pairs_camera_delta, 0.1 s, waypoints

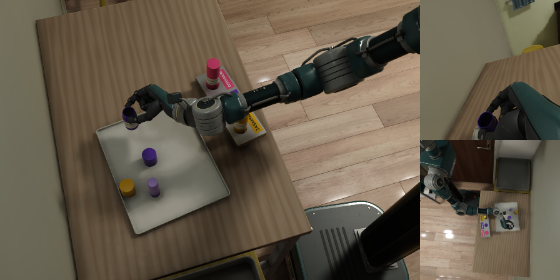R -199 -70 1113, -85 40 34, -23 -86 45, 16, tips 15 25 124, 15 68 125, 6 44 67, -10 40 59, -21 40 54. Camera 1896, 2 -46 -89

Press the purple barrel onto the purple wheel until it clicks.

position x=+69 y=-25 z=+1 rotation rx=+0.3 ry=-0.3 rz=-0.7 grip=-15 thumb thumb_x=+0 thumb_y=+7 thumb_z=-2 index index_x=+1 index_y=-7 index_z=-2 middle middle_x=+0 middle_y=+0 middle_z=-2 ring ring_x=+0 ring_y=+0 ring_z=-1 little little_x=+0 little_y=+1 little_z=-2
